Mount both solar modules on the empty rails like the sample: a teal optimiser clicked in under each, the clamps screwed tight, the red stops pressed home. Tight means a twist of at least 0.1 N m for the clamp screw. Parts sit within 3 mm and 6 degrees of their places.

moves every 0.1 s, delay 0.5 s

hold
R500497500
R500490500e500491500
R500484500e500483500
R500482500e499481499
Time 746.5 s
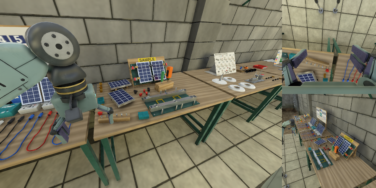C532 R456565299500600500410500457120e407545235 E474532

R500488500e499487499
R500495500
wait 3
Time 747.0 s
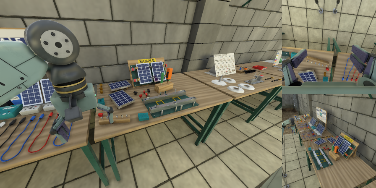C532 R456565299500600500410500457120e408546235 E474532

hold
B504496497
B513489491
B523479484
B532471478
B536466475
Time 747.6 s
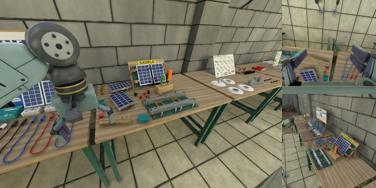C532 R456565299500600500410500457120e407545235 E474532

B535468476
B530473480
B521481486
B510491493
hold
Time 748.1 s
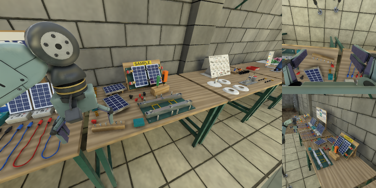C532 R456565299500600500410500457120e408545235 E474532

hold
hold
hold
hold
hold
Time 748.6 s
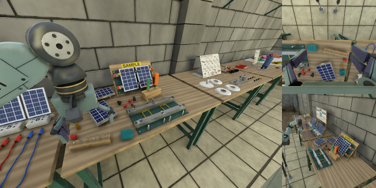C532 R456565299500600500410500457120e407545234 E474532

R488500512500491500460
R475500525500481500460
R462500536500471500460e506487504
R456500543500464500460e509482507
R453500545500459501463
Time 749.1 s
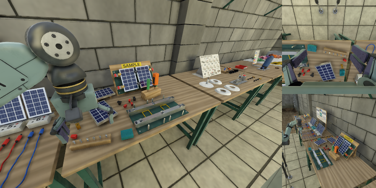C532 R456565299500600500410500457120e408545235 E474532

R454500544501457501500
R454500543501455501500e504493526
R457500542501456501500e502498531
R458501541501456502500e505495532
R460500540501457502500e507495533
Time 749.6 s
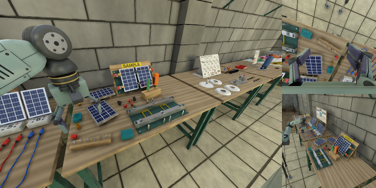C532 R442565313501600499433500426101e410540237 E474532

R459499540501456501500e504505539
R460501539501457501500e505507542
R460504539500456501500e511505545
R462506538500457502500
R464518536501456502500
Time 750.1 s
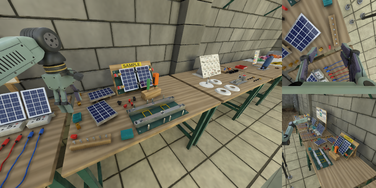C532 R419565336501600499506499400072e413535252 E474532

R469532532501457502500
R474547526501456501500
R481556519501457501500
R487563513500457501500
R492563508500460501500
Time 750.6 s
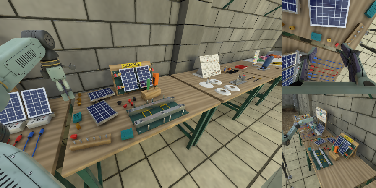C532 R398566357501600499576498435072e418538276 E474532

R496555504501468501500
R498543502501477501500
R500523500500487500500
hold
R500500500
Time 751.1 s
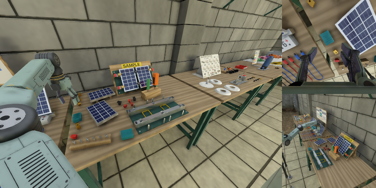C532 R386591369501600499600499509072e418550287 E474532

hold
hold
hold
R498515500500497500500
R497529500500494500500
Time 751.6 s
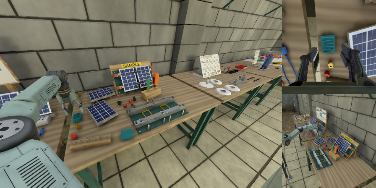C532 R385610370500600500590500544072e414557285 E474532

R498530500
R499519501500499501467
R500509500
R500504500500500500500
hold
hold
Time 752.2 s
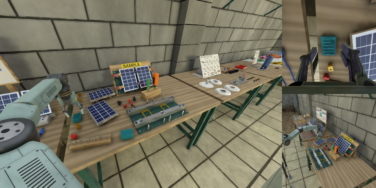C532 R384616370500600500588500548072e413560285 E474532

hold
R500500500
hold
hold
R501484500
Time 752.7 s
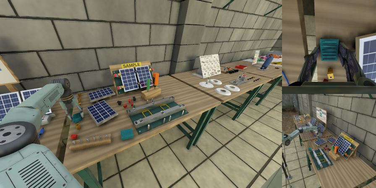C532 R384621370500600499587500549054e412562284 E474532

R505467500
R519455501
R536453502
R552465504500501500500
R563481505
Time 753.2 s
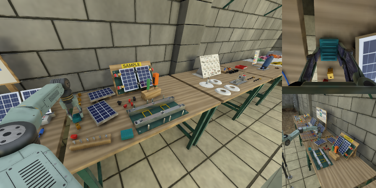C532 R384621370500600500587500548049e412562284 E474532

R567494505
R568499505500501499500e502499504
R568500504e503503508
R568501505500501499500
R569500505e509503518
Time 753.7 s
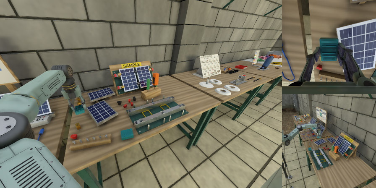C532 R398601371500600500588500548049e415551283 E474532

R569499505499501499500e510507522
R567500505
R566500504500501500500
R569500504500502500500
R567500505
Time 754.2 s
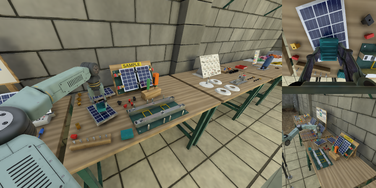C532 R434600373499600500588500547049e418547285 E474532

R569500505500501499500e527508532
R568502505e528513533
R566511504e530512531
R557519504500501500500
R539525503
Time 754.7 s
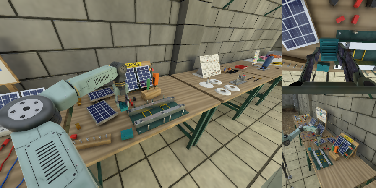C532 R471600375499600499589501545049e427548297 E474532

R520526502
R506518500501500499500
R502508500
hold
hold
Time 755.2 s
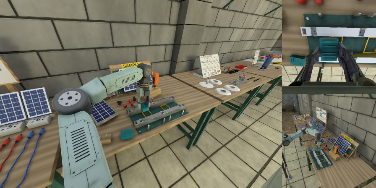C532 R506604377499600499590501544049e443552313 E474532

hold
hold
hold
R500506500
R500512500
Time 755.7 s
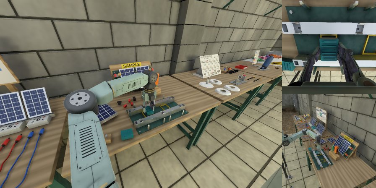C532 R511613377500600500590500543049e445555316 E474532

R500512500
R500509500
R500506500
R500505500
R500507500
R500509500
R500511500
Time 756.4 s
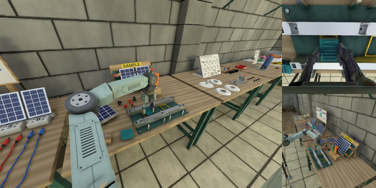C532 R511616377500600500590500543049e445557316 E474532

R500514500
R500516501
R500517501
R501517501500499500500
R501516501
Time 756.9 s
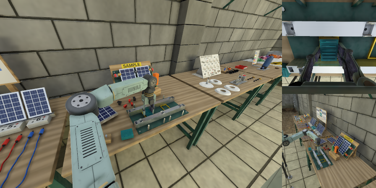C532 R511620377500600500590500543049e444559317 E474532

R501511501
R501505501
R501501501
R501497501
hold
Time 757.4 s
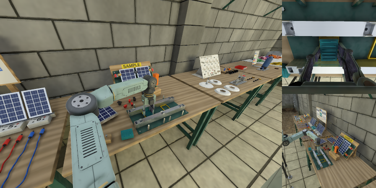C532 R511620378500600500590500543049e444559318 E474532

R501496501
hold
hold
R501498501500499500519
R501499501
hold
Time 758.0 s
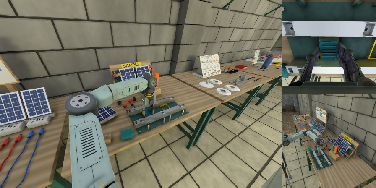C532 R511620377500600500590500543049e444558317 E474532

R500501500
hold
hold
hold
hold
R499485499500504500500
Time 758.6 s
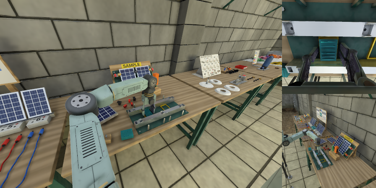C532 R511620378500600500590500544068e444558317 E474532

R497471496500510500504
R488468485500522500500
R479475473500534500500
R473486467500541500500
R473494465500544500500
R474499466499543500500
R474501467499543501500e471516477
